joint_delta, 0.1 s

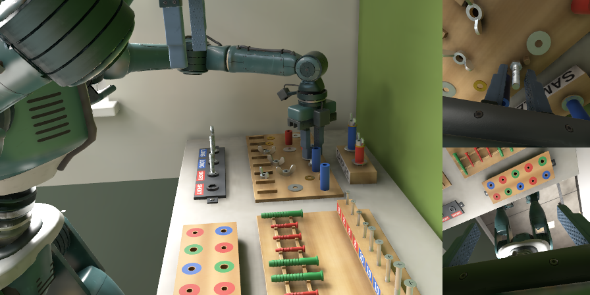R joints 114 20 -68 96 -62 115 -92, 349 -50 1229, 0 0 -100, 0 -100 0, 110. L joints 72 59 -76 78 81 -86 -32, 509 415 895, 0 0 -100, 77 64 0, 26. Torso joints 399. Base. Camera 512 -681 1333, -19 92 -36, 98 18 -7

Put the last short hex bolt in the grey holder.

L497500500499499505500500
